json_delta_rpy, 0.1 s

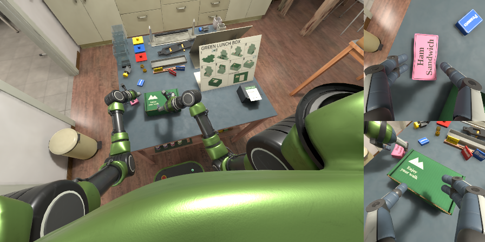R 532 -24 148, 69 28 -67, 49 -86 15, 70, tips 0 -44 146, 12 43 146, -12 42 147. L 679 185 40, 48 14 -87, 27 -96 0, 65, tips 0 42 145, 12 -41 147, -12 -40 147. Base. Camera 91 -15 821, 39 -10 -91, -26 -97 0

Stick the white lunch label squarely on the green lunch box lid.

{"left": {"position": {"x": -0.4, "y": 0.2, "z": 23.4}}}
